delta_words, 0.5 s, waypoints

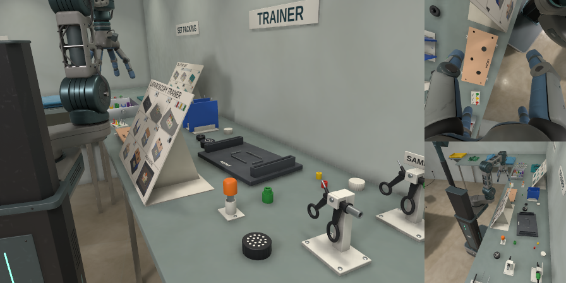R -402 110 1236, -2 100 0, -100 -2 7, 160, tips 0 -93 158, 93 0 158, 0 93 158, -93 0 158. Base. Camera 390, -1 30 95, 100 5 0

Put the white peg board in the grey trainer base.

R left 32 down 51 away 157 tipnear 1 cw 45 tipleft 1i500500500r500500500 B500500500
